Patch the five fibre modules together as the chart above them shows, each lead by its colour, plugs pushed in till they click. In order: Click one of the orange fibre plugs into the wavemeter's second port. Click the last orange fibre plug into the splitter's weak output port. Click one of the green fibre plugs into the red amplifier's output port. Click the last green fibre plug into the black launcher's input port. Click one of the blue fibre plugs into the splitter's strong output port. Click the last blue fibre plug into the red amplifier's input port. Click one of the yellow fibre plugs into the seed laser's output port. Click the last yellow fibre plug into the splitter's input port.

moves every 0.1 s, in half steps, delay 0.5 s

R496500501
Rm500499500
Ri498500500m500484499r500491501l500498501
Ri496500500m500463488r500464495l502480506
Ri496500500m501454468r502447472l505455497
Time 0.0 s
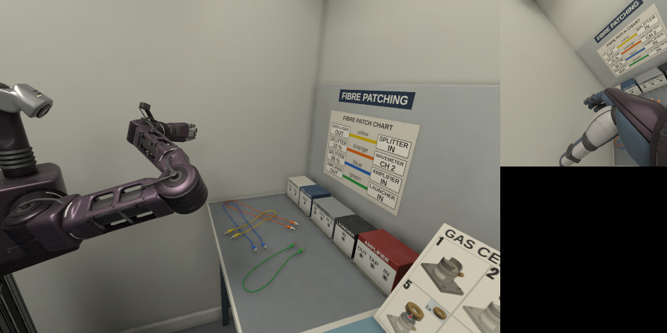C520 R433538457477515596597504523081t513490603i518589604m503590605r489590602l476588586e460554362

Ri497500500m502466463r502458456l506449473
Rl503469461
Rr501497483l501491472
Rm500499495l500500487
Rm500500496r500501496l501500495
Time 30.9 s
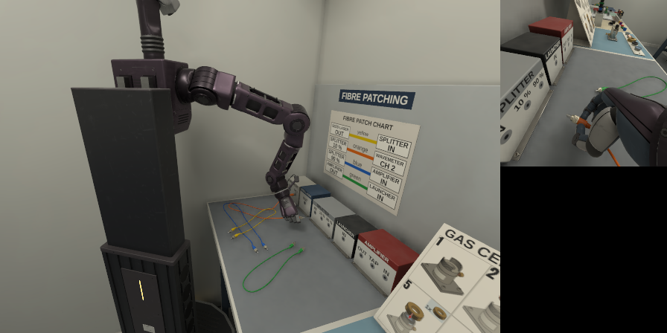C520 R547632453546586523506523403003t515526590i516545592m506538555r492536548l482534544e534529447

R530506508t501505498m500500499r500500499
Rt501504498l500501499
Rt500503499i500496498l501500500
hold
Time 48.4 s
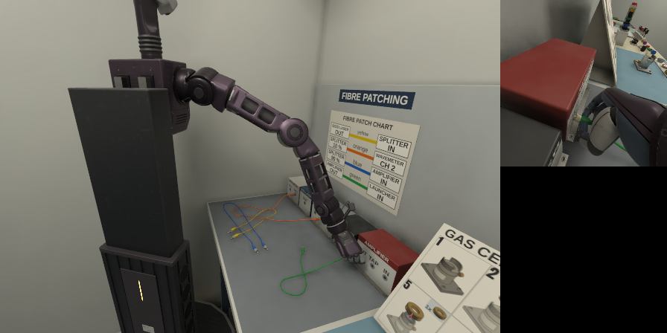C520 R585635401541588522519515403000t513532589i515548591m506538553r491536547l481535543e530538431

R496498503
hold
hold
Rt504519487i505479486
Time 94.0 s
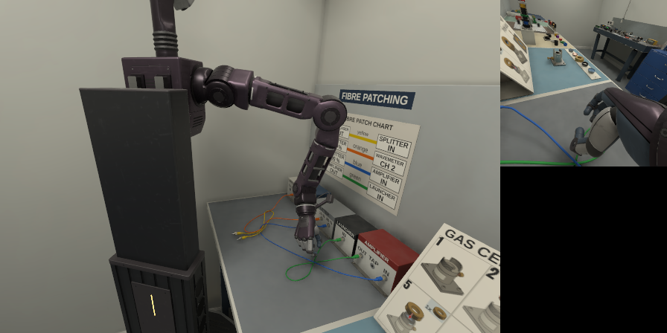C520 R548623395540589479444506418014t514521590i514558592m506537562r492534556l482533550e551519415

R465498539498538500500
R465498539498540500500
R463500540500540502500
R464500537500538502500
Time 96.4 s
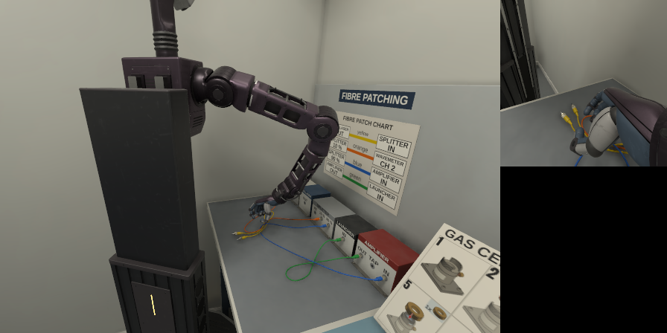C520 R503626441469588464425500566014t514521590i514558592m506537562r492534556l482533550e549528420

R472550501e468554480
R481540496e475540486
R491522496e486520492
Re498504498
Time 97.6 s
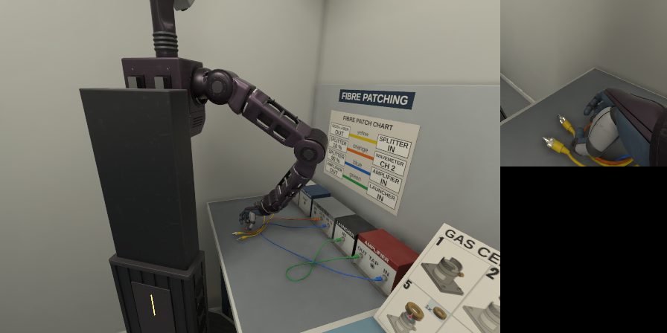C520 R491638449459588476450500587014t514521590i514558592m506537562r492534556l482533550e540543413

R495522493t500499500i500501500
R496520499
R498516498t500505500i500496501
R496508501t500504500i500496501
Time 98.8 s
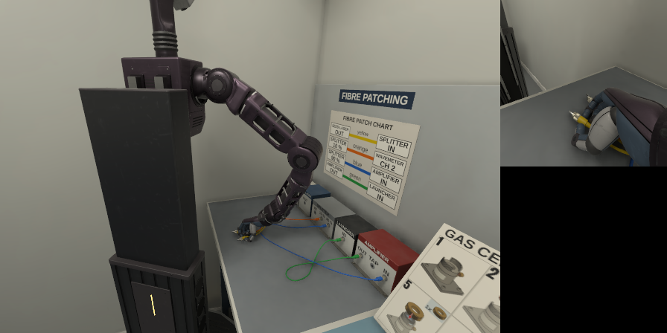C520 R491646438464588469434499575005t515526590i515550591m506537562r492534555l482533550e536549411

Rt500508497m500500497l501500498
Ri501493496m500500497r500500498l501500498
Ri500492496r500500498l500500498
Rt501508497m500500497r500500498l500500498
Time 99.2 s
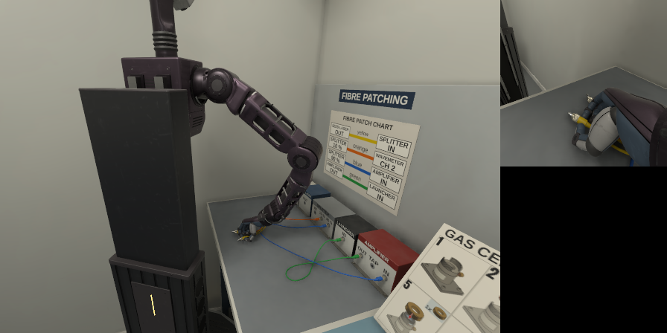C520 R491646438464588469434499575003t515527590i516547591m506537561r492534554l482533549e536549411

hold
Rm500500498r500500498l500500498
hold
R498488502m500501498r500501498l500501499
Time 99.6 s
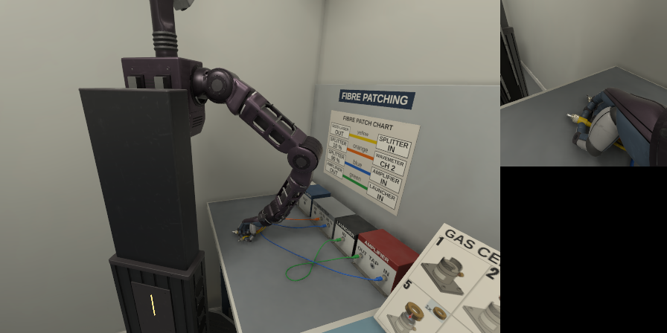C520 R490646438464588469433499575001t515528589i516546591m506537557r492534552l483533547e536549411

R498464502
R503444506500494500500t500507498i501493497l500501499
R508440511500486500500t500504499i501495498r499501499l500501499
R513452516500476500500t501505498
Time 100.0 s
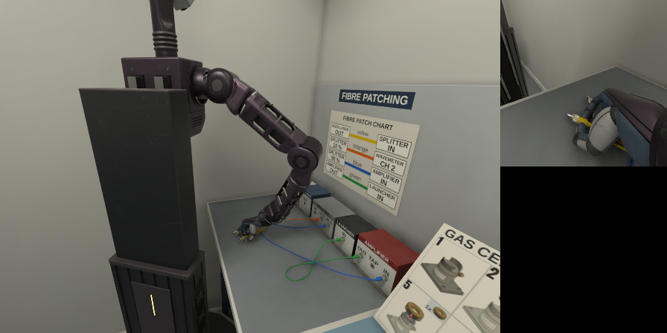C520 R490646438464588469433499575001t515528589i516546591m506537555r492533550l482533545e536549411

R518468521498468500500t501507497i501494496
R521482524498462500500t501506498i501494497r500501499
R523488526498460500500t501504499i501496498r500501500
R523488526500460500500m500500501l500500501
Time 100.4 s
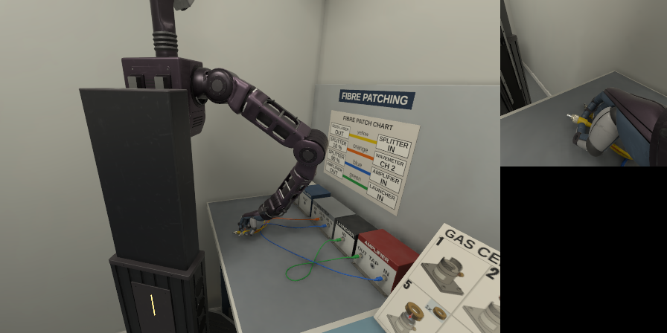C520 R491638438465588468431500573002t514528590i515546592m506538553r492534548l482534543e540544411

R521488526500460500500r500500501e502504540
R521490524500460498500
R523490526500460498500
R523490524500462500500
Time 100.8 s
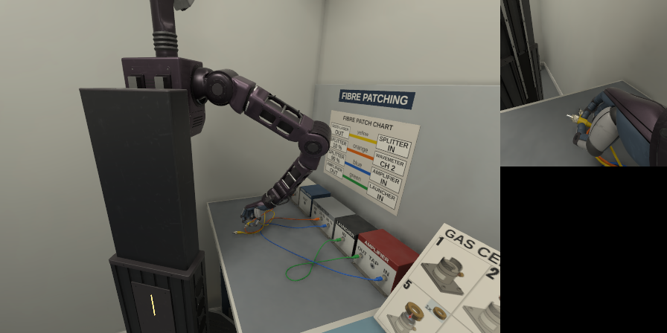C520 R496632442474588460416500555002t514528590i515546592m506538553r491535547l482535543e544539417

R521490524500460500500
R521490524500460500500
R521492524500460498500
R521494524500462498500
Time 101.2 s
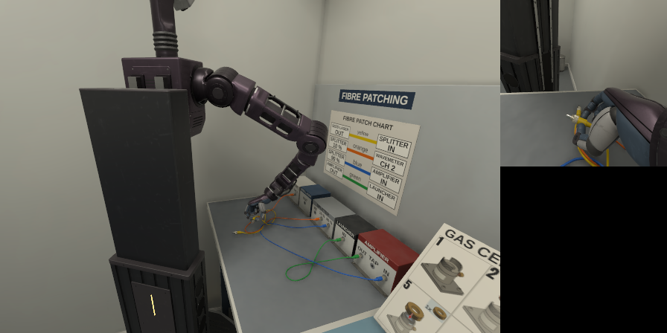C520 R501630447487588454404500529002t514527590i516547592m506538554r491536548l482535544e544540425

R521494524500460498500e493502548
R523494522500460498500e494494554
R523494524500460498500e492490556
R521496524500462498500e492488556
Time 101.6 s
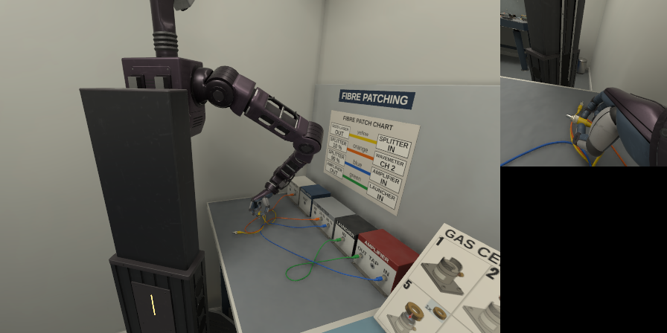C520 R506628451498588453400500504002t514527590i516547592m506538554r491536548l482535544e543542432

R521498523502462498500e492486554
R521498523503460495500e492484552
R523498522503460493500e489482549
R521500523505462493500e489480547
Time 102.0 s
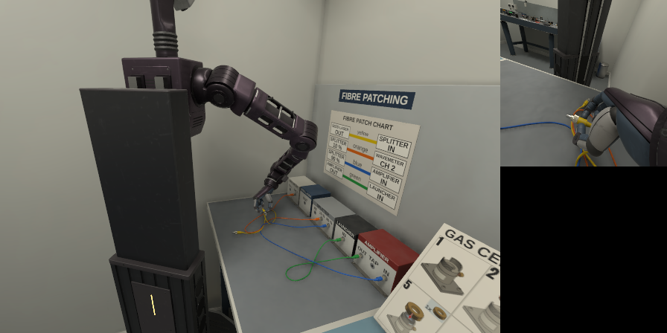C520 R512627457514588455404501472002t514527590i516547592m506538554r491536548l482535544e541542441

R521500523507462493500e489478547
R522502520507462493500e489482541
R522502520507462493500
R520502521507462493500
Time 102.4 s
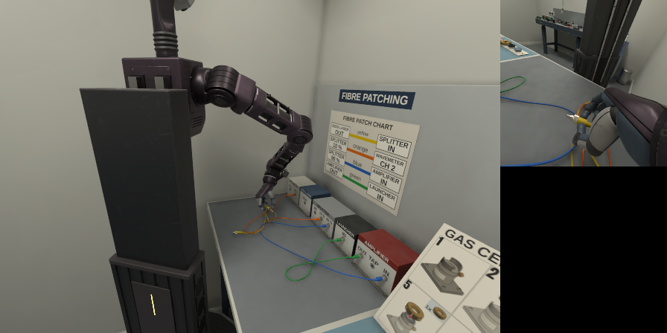C520 R517626461526588460414503450002t514527590i516547592m506538554r491536548l482535544e540539452

R520504521507462495500
R520506521509460496500
R522506520509462496500
R522506520509462494500
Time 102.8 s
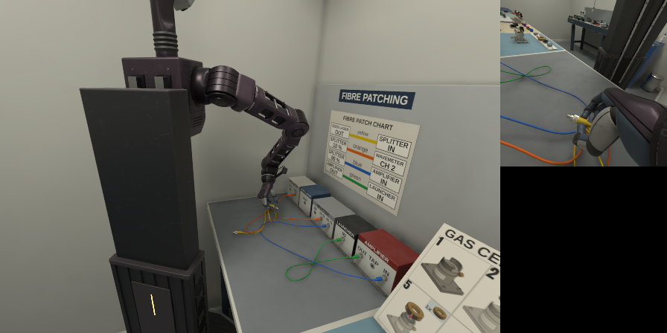C520 R523627467541588475434510426002t514527590i516547592m506538554r491536548l482535544e537535462

R522506520509462494500
R522506520509462496500
R522508520510462498500
R522508520510462500500
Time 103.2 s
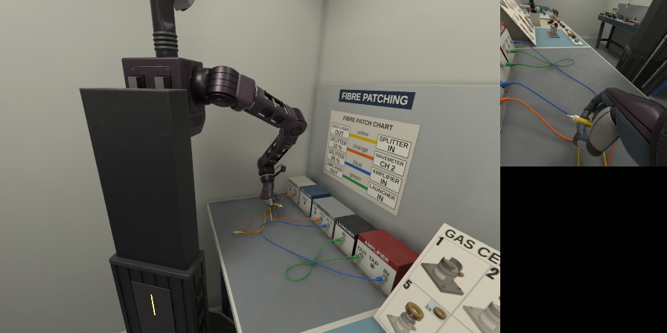C520 R528628472549587493457517411002t514527590i516547592m506538554r491536548l482535544e536534465

R522508520510462500500
R522508520510462500500
R522510520510460500500e509502482
R532510520508464500500e512506475
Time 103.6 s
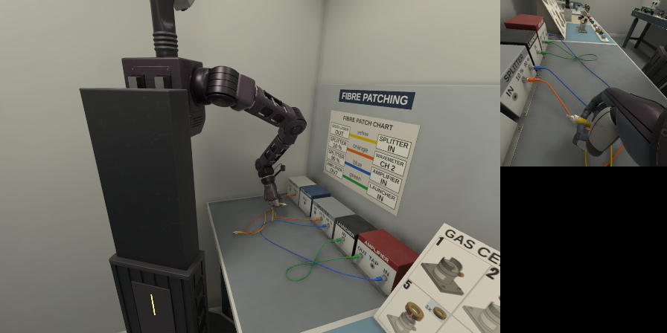C520 R533629477551585512483524404002t514527590i516547592m506538554r491536548l482535544e536534466

R545512522508472498500t501505498m500499501e512512469
R555514520506484499500e509512474
R556514514502492500500
R545510510
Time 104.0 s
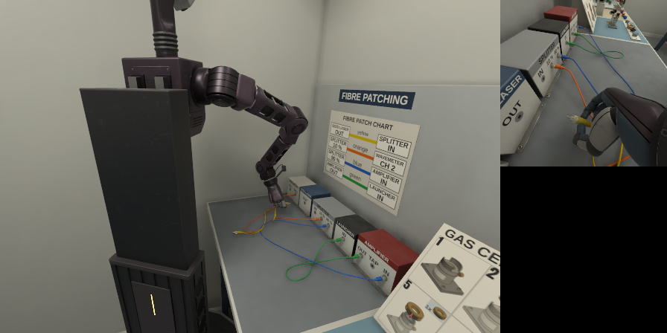C520 R538631482544584531509530405002t514527590i516547592m506538554r491536548l482535544e536533465

Rt501504498
hold
hold
hold
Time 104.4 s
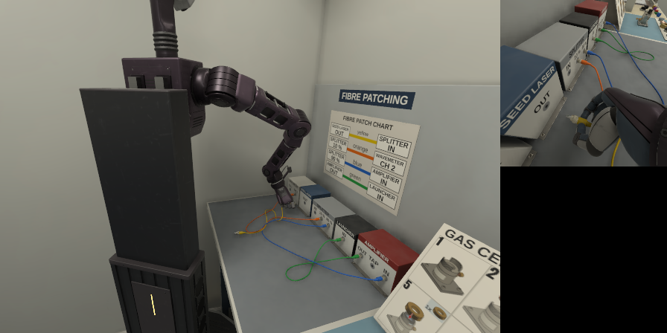C520 R546634486538582542525534409002t514528590i516547592m506537554r491536548l482535544e538535460

hold
hold
hold
R497500496
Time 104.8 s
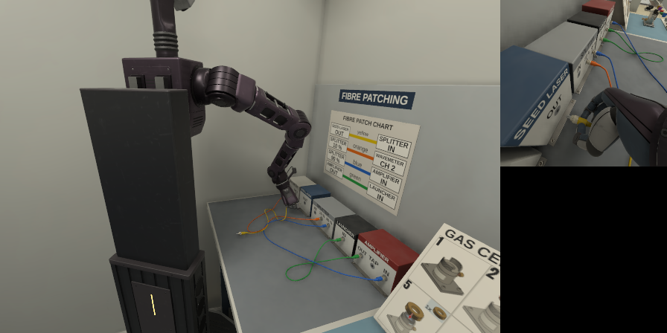C520 R552635488538582542526534410002t514528590i516547592m506537555r491536548l482535544e538536459

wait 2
R498498500
hold
R500498500
R507498503500502502500
R513496506500504502500
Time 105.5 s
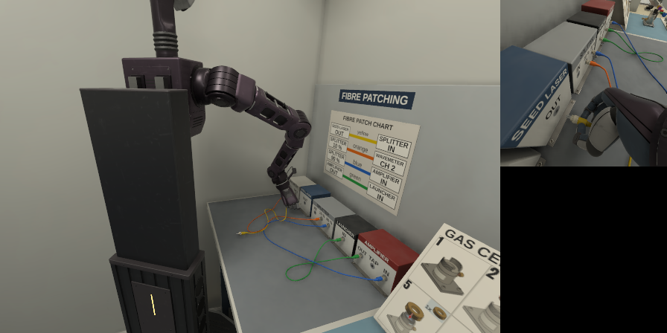C520 R552635487538582542526534410002t514528590i516547592m506537555r491536548l482535544e538536459

R515496505500504502500
R513496504
R511498504
R509498502
R504500501
hold
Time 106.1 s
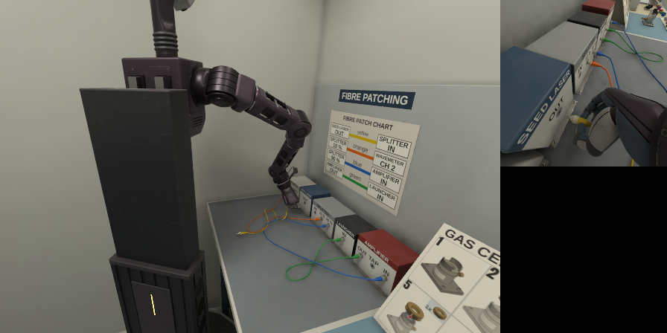C520 R554635488537583542525535409002t514528590i516547592m506537555r491536548l482535544e539535459

hold
Rt501505498i501495497
Rt501506498i501494496m500501499r500500499
Rt502512495i502488493r500500501
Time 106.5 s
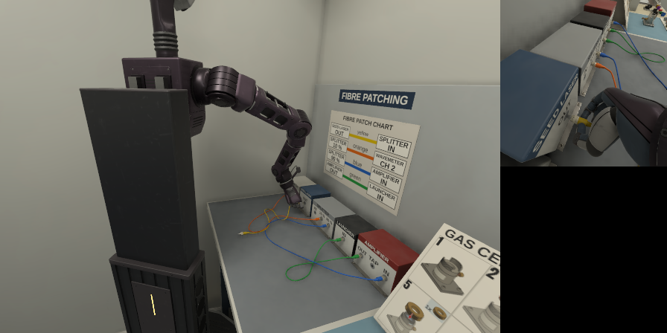C520 R556635489538583541523535409002t514528590i516547592m506537555r491536548l482535544e539535459

R504500499t504521488i504481486m499500500
R506498501t505527481i506476478r500501500
R509498504t506527480m500500499
R509498506t506527480i506476478r500500498l500500499
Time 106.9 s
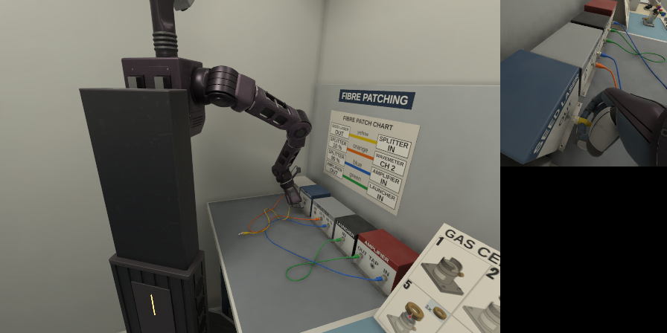C520 R557635489537583542524535409002t514528590i516546592m506537555r491536548l482535544e539535459

R507498505
Rt507526480i507475477r500500499
hold
hold
